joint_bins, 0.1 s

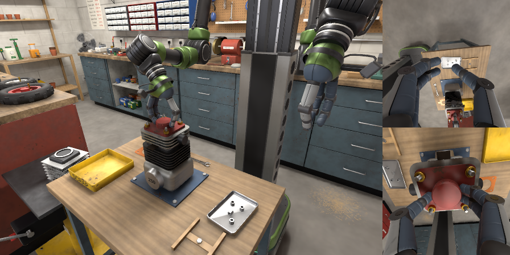R joints -6 14 91 40 -97 104, 549 -98 247, 0 0 -100, 0 -100 0, 49, tips 0 -33 145, 12 33 146, -12 32 146. L joints 18 9 115 18 -88 156, 537 334 349, 0 1 -100, 98 -20 0, 21, tips 0 19 145, 12 -19 146, -12 -18 147. Torso joints 794. Base. Camera 1027 395 549, -70 -56 -44, -61 79 -4

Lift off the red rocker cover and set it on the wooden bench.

128 128 130 128 126 130 69 128 128 128 128 128 128 128 128 128 128 128 128 128 128 128 43 128 128 128 128 128 128 128 128 128 128 128 128 128
